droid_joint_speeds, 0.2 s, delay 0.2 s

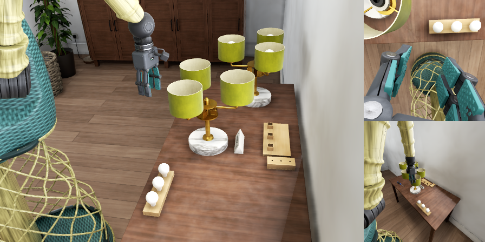R joints 167 16 -4 134 -25 -35 72, 509 -310 387, -1 0 -100, -85 -52 1, 50. Torso joints 689. Base. Camera 144 -1369 937, 35 77 -53, 89 -45 -7

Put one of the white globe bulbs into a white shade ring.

[-0.06, 0.07, -0.01, 0.02, -0.16, 0.07, -0.20, 0.50, 0.000, 0.000, 0.000, 0.00]
